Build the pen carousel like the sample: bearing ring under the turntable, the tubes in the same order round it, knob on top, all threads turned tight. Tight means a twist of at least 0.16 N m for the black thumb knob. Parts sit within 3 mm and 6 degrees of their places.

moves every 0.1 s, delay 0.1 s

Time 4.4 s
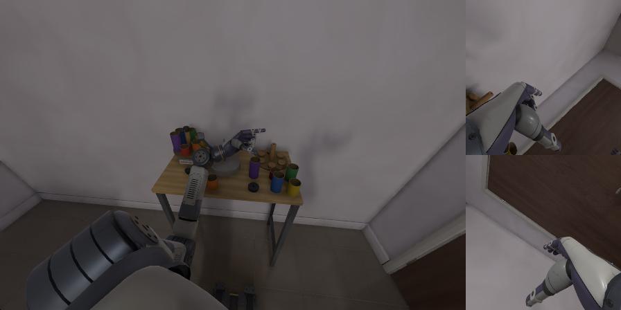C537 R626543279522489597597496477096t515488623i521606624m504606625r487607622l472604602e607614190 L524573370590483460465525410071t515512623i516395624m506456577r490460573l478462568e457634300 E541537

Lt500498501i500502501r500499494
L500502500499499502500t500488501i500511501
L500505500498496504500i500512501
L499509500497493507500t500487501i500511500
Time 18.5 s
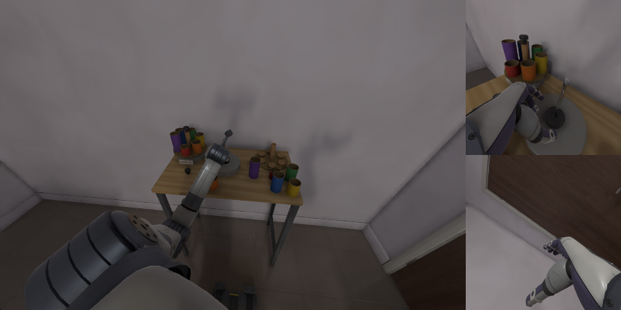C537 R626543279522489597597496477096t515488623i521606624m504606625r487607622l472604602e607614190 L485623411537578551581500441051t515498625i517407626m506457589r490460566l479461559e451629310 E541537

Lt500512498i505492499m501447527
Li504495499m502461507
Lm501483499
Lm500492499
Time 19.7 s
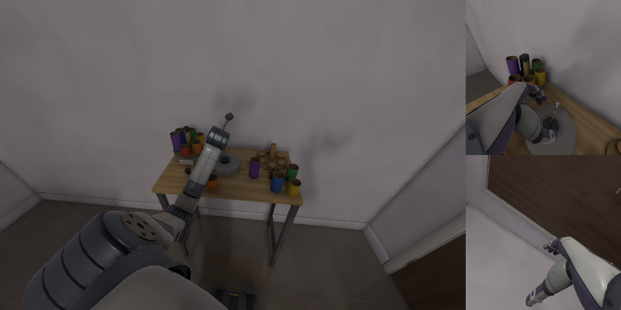C537 R626543279522489597597496477096t515488623i521606624m504606625r487607622l472604602e607614190 L486603411537578551581500441061t515495624i524420625m506419625r490460566l479461559e453623319 E541537

L536469509500504499500t500499500i500502500m500502500e527480523
L544483511501505499500t500496500i500506500m500506500r500500498l500500499e528484516
L550493512502506499500t500499500i500501500m500501500r500501500l500500501
L551499512501506499500t501491499i500503499m500503499r500500499l500500499
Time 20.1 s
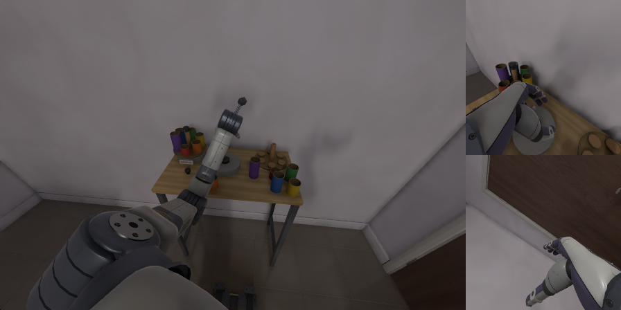C537 R626543279522489597597496477096t515488623i521606624m504606625r487607622l472604602e607614190 L502591415541577549577499436048t515487625i524424625m506423625r490460565l479461559e464614329 E541537

L550500512501505499500t500497500i500498500m500499500r500500501l500500501
L551500512502505499500t500499500
L551501512502506498500
L550502512501506498500
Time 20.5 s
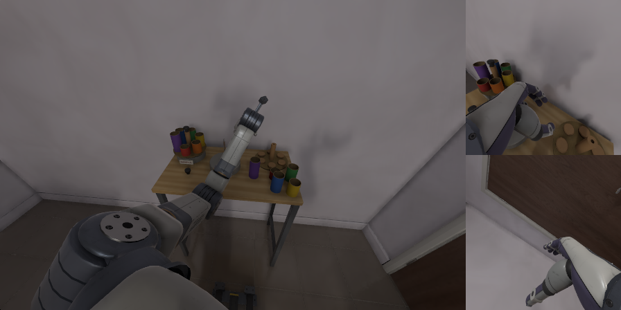C537 R626543279522489597597496477096t515488623i521606624m504606625r487607622l472604602e607614190 L524591421546576547571500430045t515483624i524423625m506423625r490460566l478461560e477609331 E541537

L549505512501506499500e524485504
L546514511501505499500e520489501
L540525510501504499500
L528535507501503499500
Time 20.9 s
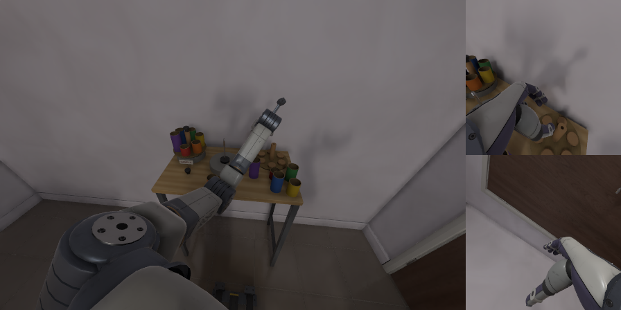C537 R626543279522489597597496477096t515488623i521606624m504606625r487607622l472604602e607614190 L545595425551574544566499424046t515483624i524423625m506423625r490460566l478461560e488603333 E541537

L514539503501502499500
L504534501
L500523500
L499511500
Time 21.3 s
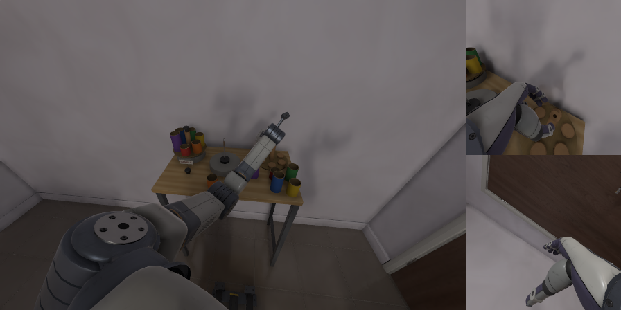C537 R626543279522489597597496477096t515488623i521606624m504606625r487607622l472604602e607614190 L551610427552574543564500423046t515483624i524423625m506423625r490460566l478461560e490606329 E541537

hold
L500500500
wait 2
L502506501
L504512503
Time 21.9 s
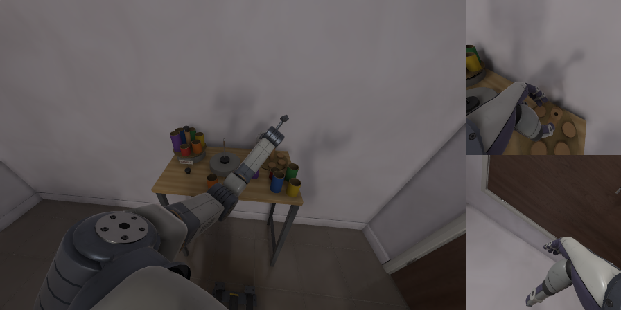C537 R626543279522489597597496477096t515488623i521606624m504606625r487607622l472604602e607614190 L551612427552573543564500423046t515483624i524423625m506423625r490460566l478461560e490607329 E541537

L507521505
L509526507
L509528507
L509526507
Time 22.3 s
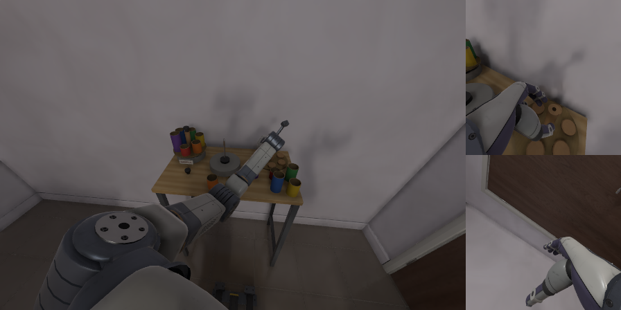C537 R626543279522489597597496477096t515488623i521606624m504606625r487607622l472604602e607614190 L554620429552574543564500423046t515483624i524423625m506423625r490460566l478461560e491607328 E541537

L507521505
L504514503
L501506502
L500502501
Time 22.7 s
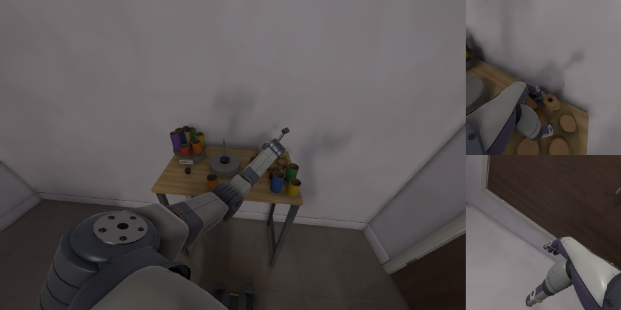C537 R626543279522489597597496477096t515488623i521606624m504606625r487607622l472604602e607614190 L557629431552574543564500423046t515483624i524423625m506423625r490460566l478461560e494605328 E541537

L500500500
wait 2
Lt500495500i500505500m500505500
hold
Lt500495500i500505500m500505500
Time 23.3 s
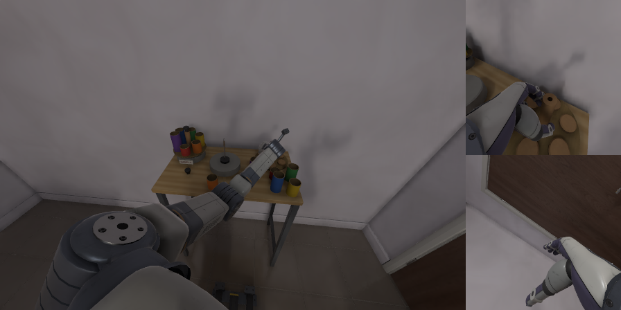C537 R626543279522489597597496477096t515488623i521606624m504606625r487607622l472604602e607614190 L557629431552574543564500423044t515483624i524424625m506424625r490460566l478461560e494605328 E541537

Lt500496500i500505500m500505500
Lt500496500i500505500m500505500
Lt500496500i500505500m500505500
Lt500496500i500505500m500505500
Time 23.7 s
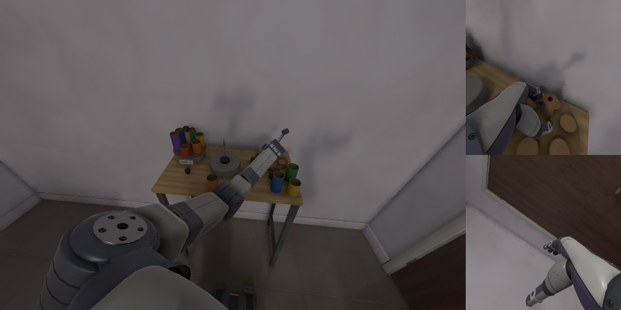C537 R626543279522489597597496477096t515488623i521606624m504606625r487607622l472604602e607614190 L557629431552574543564500423031t515477624i524431625m506431625r490460566l478461560e494605328 E541537

Lt500496500i500505500m500505500
Lt500495500i500505500m500505500
Lt500499500i500501500m500501500
Lt500489497i499505499m500504498r500500499l501500499
Lt502478493i498509497m500509496r500500497l501500497
